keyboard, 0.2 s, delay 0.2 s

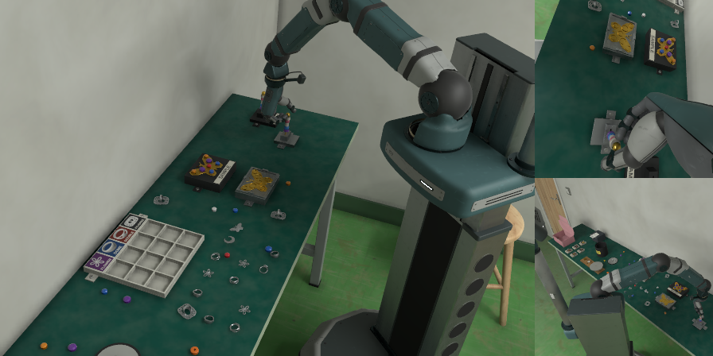R 112 995 1635, 49 80 35, -65 60 -47, 20, tips 15 2 125, 20 36 110, 5 39 106. Base. Camera 1083, 4 60 80, 100 -6 0

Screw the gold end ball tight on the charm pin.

> d7 q22 x1
